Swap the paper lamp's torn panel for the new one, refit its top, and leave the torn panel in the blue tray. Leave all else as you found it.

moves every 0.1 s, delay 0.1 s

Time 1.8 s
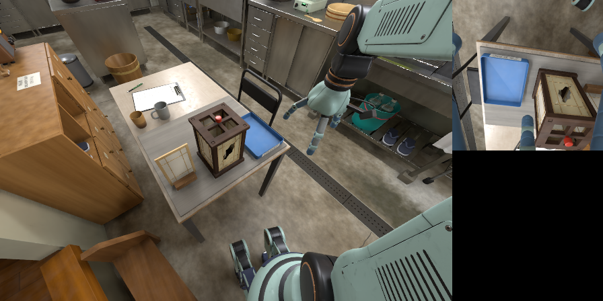C554 R559592334500600501404500474142t500418647i571541647m429541647e544505251

hold
B502499505
B507497516
B513495532
B520493546
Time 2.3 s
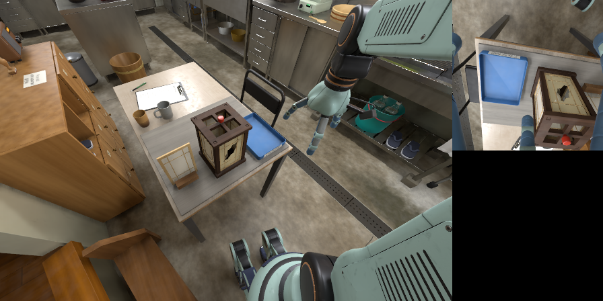C554 R559591334500600501404500474142t500418647i571541647m429541647e544505252

B525491558
B528490565
B530490570
B530490569
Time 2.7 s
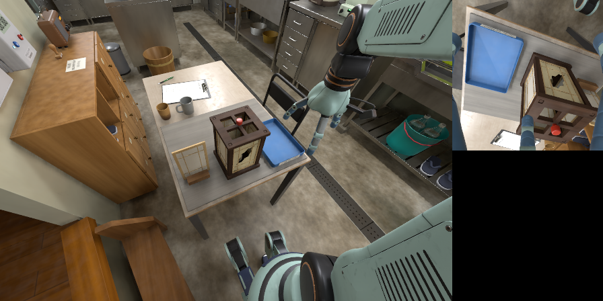C554 R559592334500600501404500474142t500418647i571541647m429541647e544505252

B527490564
B523492555
B518494543
B512495530
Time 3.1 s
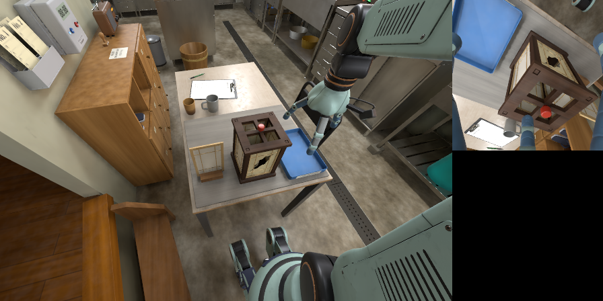C555 R559592334500600500404500474142t500418647i571541647m429541647e544505251

B506497514
hold
hold
hold
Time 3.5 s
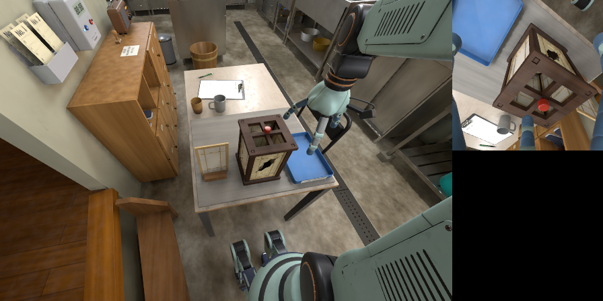C554 R559591334500600501404500474142t500418647i571541647m429541647e544505252

hold
R498500501500504500500t500503500i497498500m503498500
R496501502500508500500t500512500i490494500m510494500
R494501503500512500500i490494500m510494500
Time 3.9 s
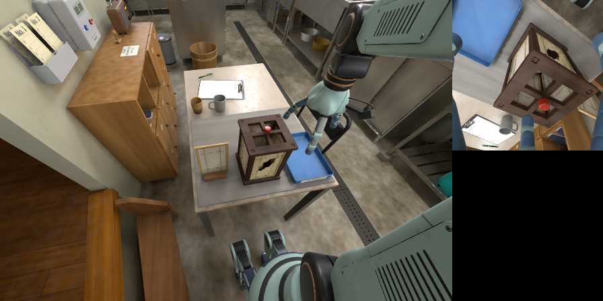C554 R558592334500600501402500479139t500422647i567538647m433538647e544505252

R493501504500514500500t500510499i491495499m509495499
R493501504500515500500t500507499i491495499m509495499
R492502504500515500500t500506500i490495500m510495500
R492502504500516500500t500505500i489494500m511494500
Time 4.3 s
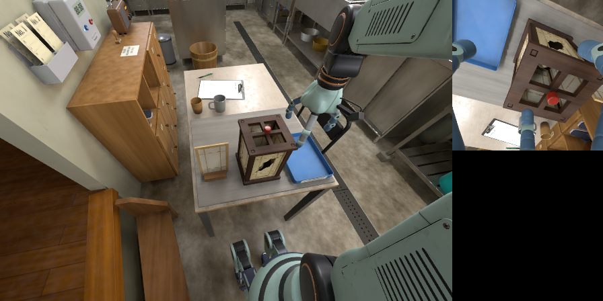C554 R555592336500600501400500502111t500435646i554531646m446531646e544505253

R492501504500516500500t500506500i489494500m511494500
R493501503500515500500t500507500i490494500m510494500
R493501503500515500500t500508500i490494500m510494500
R492501504500515500500t500509500i490494500m510494500
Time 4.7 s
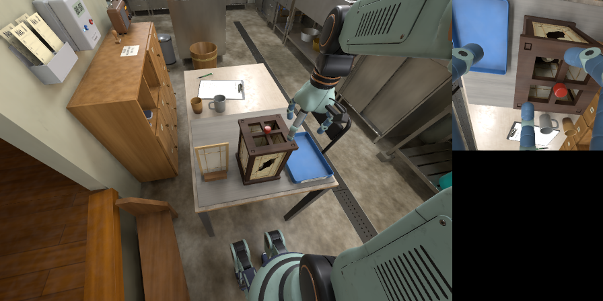C554 R552593337500600500403500525088t500442646i542525647m458525647e545505254

R492501504500515500500t500509500i490494500m510494500
R492502504500515500500t500509500i490494500m510494500
R492502504500515501500t500511500i490494500m510494500
R493501504500516501500t500512500i490494500m510494500
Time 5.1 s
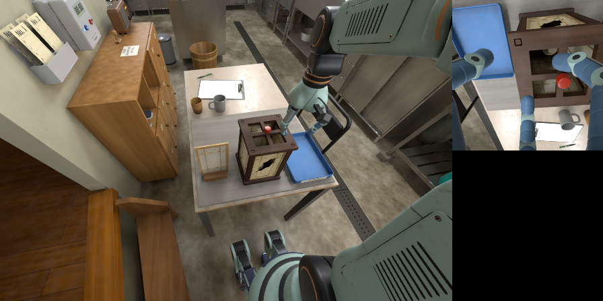C554 R548593339500600500412500547062t500454646i531518647m469518647e545506256

R493501504500516500500t500512500i491495500m509495500
R492501504500515500500t500512500i496497500m504497500
R492501504501515500500t500512500i497498500m503498500
R493501503501515500500t500502500i496498499m504498499
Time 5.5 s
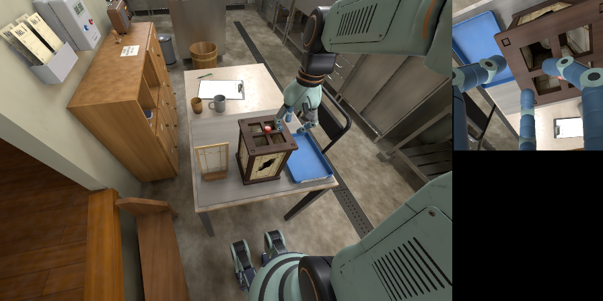C554 R545594341500600500425500567040t500469647i523513647m477513647e545506257

R492501503500515500500t500508497i485492494m515492494
R492501504500515500500t500503499i497498499m503498499
R493502504500515500500t500511497i490494496m510494496
R493502504500515500500t500500502i507504503m493504503
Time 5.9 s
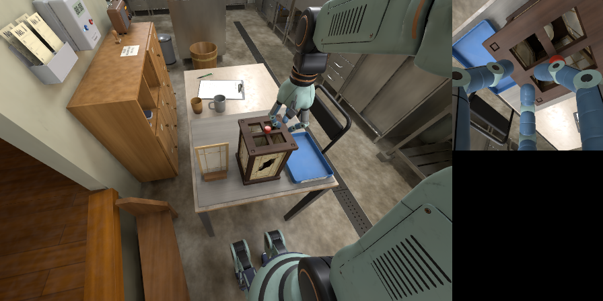C554 R541594342500600500443500582024t500476645i515509644m485509644e545506259

R492501504500515500500t500501500i499500500m501500500
R492501504500516500500t500497502i508505503m492505503
R492501503500515501500
R492501503500515501500
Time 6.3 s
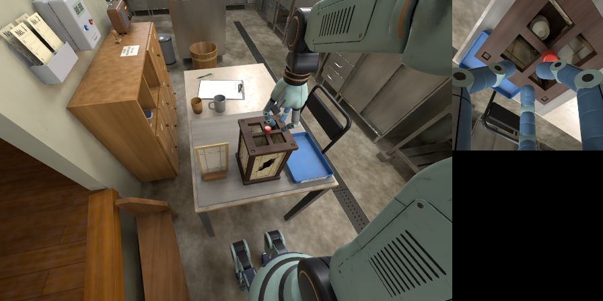C554 R538595344500600500461500592028t500476646i518511645m482511645e545507261

R493502504500515500500
R495502503500512500500
R496501502500508500500
hold
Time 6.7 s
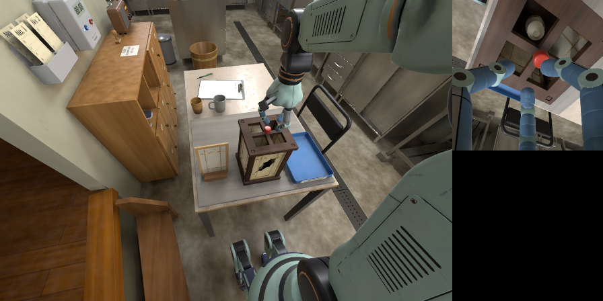C554 R536595345500600500480500598034t500475646i521513646m479513646e544507262

hold
hold
R496501504
R493503508
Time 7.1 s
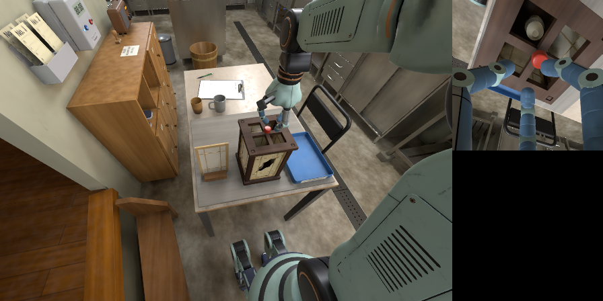C554 R534596346500600500481500598034t500475646i521513646m479513646e544507264

R493504509501499500500
R495503507
R497501503
hold
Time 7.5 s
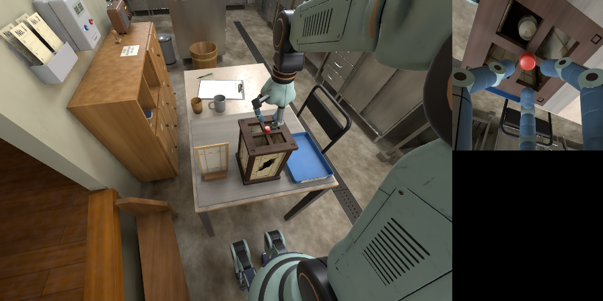C554 R532597349500600501481499598034t500475646i521513646m479513646e544508266

hold
R500512500
R500523500
R500525500499500500500
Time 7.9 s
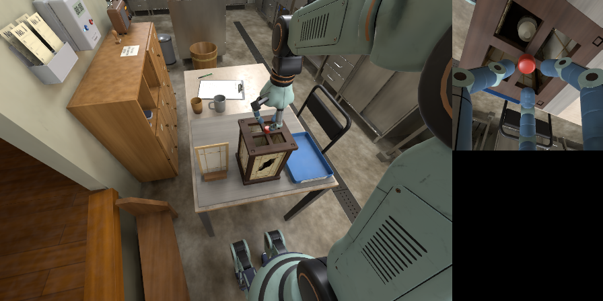C554 R532602349500600500481500598034t500475646i521513646m479513646e543509268

R500521500
R500512500
hold
hold
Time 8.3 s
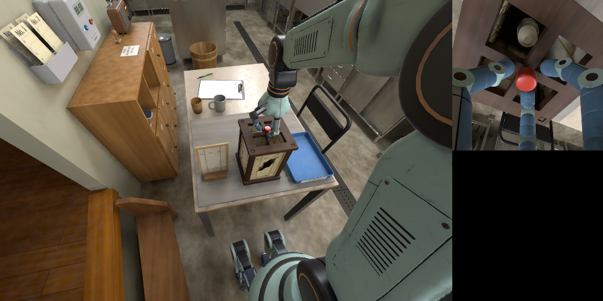C554 R532608349500600500481500598034t500475646i521513646m479513646e543509270

R500500500
Rt500505500i496498500m504498500
hold
Rt500505500i496497500m504497500
Rt500505500i496497500m504497500
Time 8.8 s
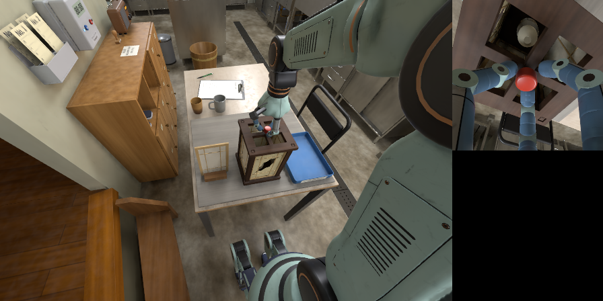C554 R532608349500600500481500598026t500480647i518511647m482511647e543509270

Rt500505500i496497500m504497500
Rt500499500i496498500m504498500
Ri495498500m500500499
Rt500507497i492496496m508495496
Rt500515494i485491491m516491491
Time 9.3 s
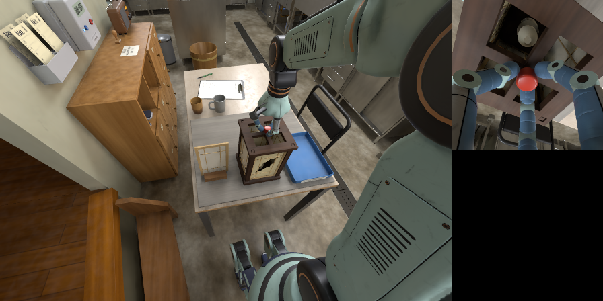C554 R532608349500600500481500598022t500480647i515508647m483509647e543509270

Rm517491491
Ri486492491
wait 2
R500494500
R500487500
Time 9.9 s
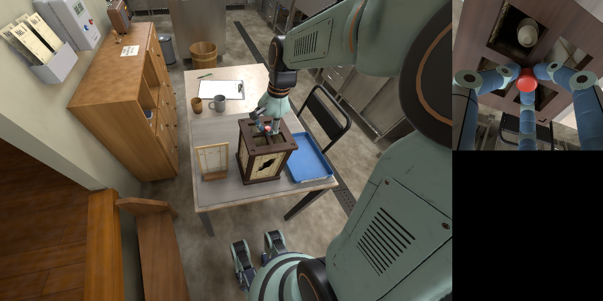C554 R532607349500600500481500598018t500483646i514508646m484509646e543509270

R499479500
R496474503
R481477511
R465485519t500513494i485492491m517490490
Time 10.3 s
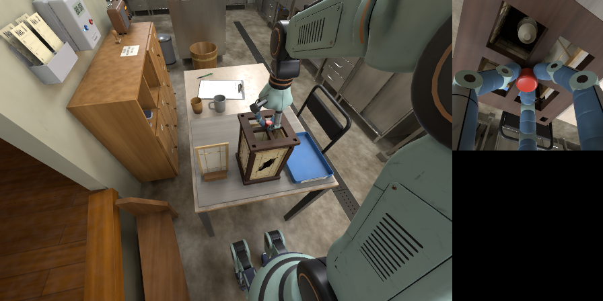C554 R530598350500600500481500598018t500483646i514508646m485509646e543509269

R456494525t500515493i483491490m519489489
R453500526t500516492i481490488m521488487
R453502526t500517491i480489487m522487486
R453502526
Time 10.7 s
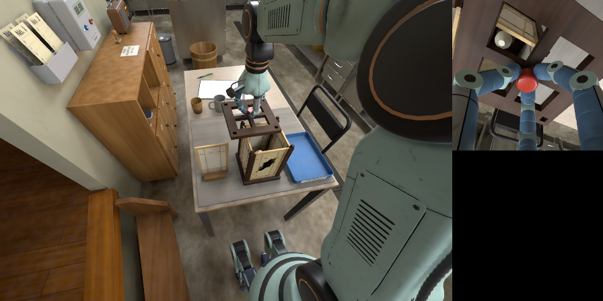C554 R511596360500600499481501598018t500483646i514508646m485509646e536515281

R453502526
R453503526
R453507526
R456514524
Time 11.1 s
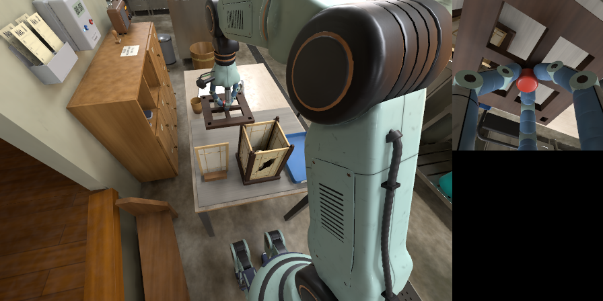C554 R490597371500600499481501598018t500484646i514508646m485509646e525527295

R466528519
R477541513
R488550507
R497553502
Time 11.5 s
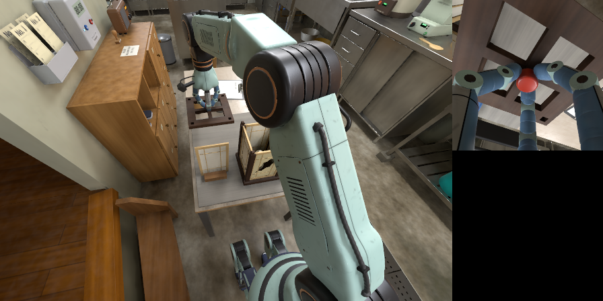C554 R476611378500600499481501598018t500484646i514508646m485509646e518538304

R501554500i480490488
R502553500
R502553500
R501554500
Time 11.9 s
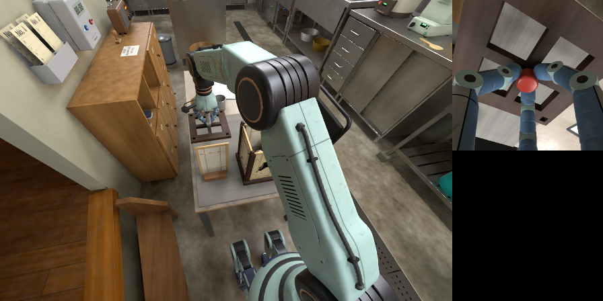C554 R476635379500600499481501598018t500484646i514509646m485509646e516544308

R500553500
R500551499
R500541500m523488486
R500531500
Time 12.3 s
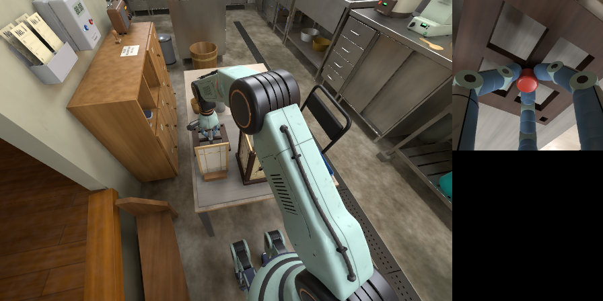C554 R476657378500600499481501598018t500484646i514509646m485509646e513553313

R500520500
R501511499
R500504500
R500501500
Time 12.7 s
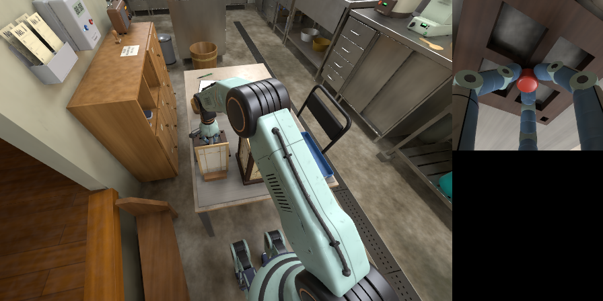C554 R476665379500600500481500598018t500484646i514509646m485510646e513556315

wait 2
Rt500508496i489495495m512493494
Rt500499500i499500500m501500500
Rt500498500i502501500m498501500
Rt500496500i503502500m497502500
Rt500494500i506503500m495503500
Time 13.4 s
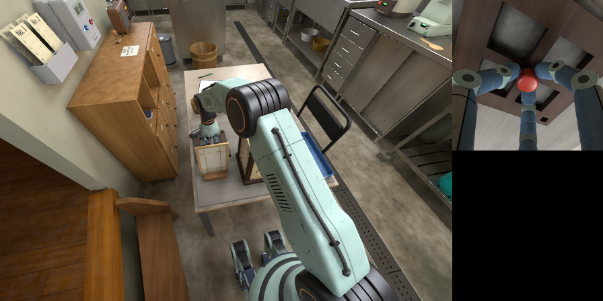C554 R476665379500600500481500598022t500482646i516510647m483511647e513556315

Rt500494500i506503500m494502500
Rm496501500
Ri502501500
hold
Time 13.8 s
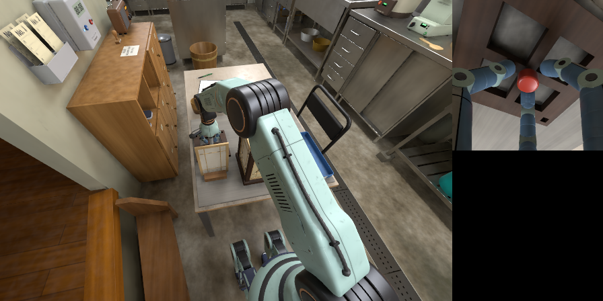C554 R476665379500600500481500598034t500475646i521513647m478513647e513556315

hold
R500493500
R500481500
R500467500
R500456500
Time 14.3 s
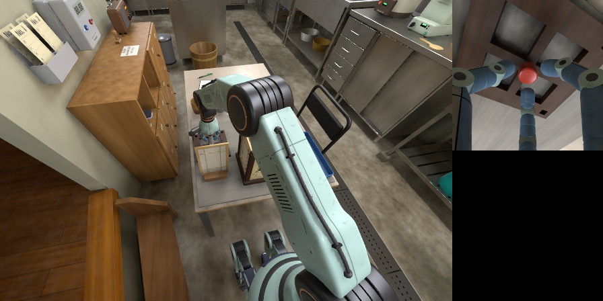C554 R476657379500600500481500598034t500475646i521513647m478513647e514552313

R500449500
R500448500
R500449500
R499448500
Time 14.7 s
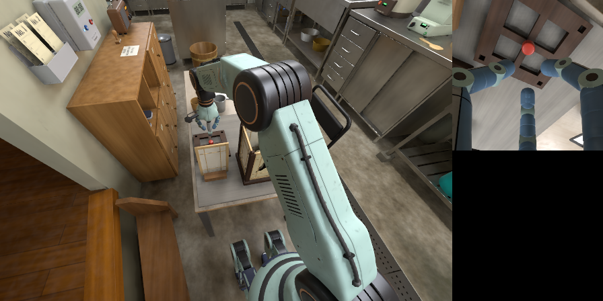C554 R476635379499600500481500598034t500475646i521513647m478513647e517542307

R500449500
R501448500
R505450497
R512453490
